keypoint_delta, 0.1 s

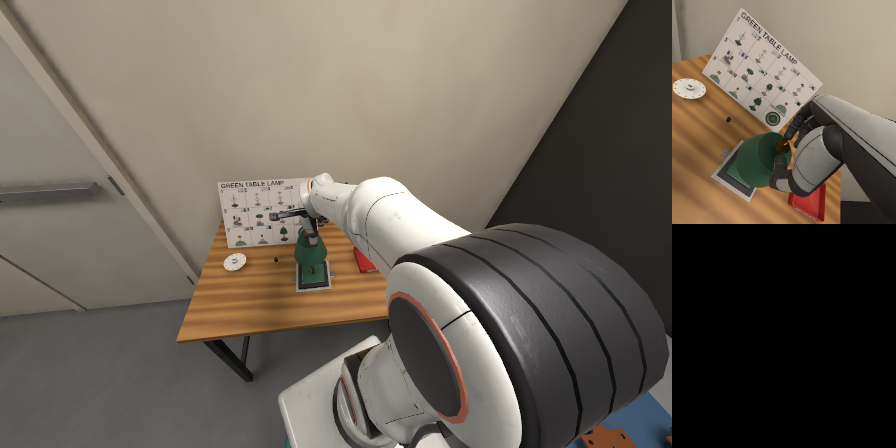R -87 555 538, -1 100 -1, -23 0 97, 19, tips 24 38 155, 24 95 156, 9 62 105, -14 57 94, -30 56 85. Camera 797, 0 68 73, 100 0 0

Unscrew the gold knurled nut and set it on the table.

R499500499495501504508501497t500500500i500500500m500500499r500501500l500500500
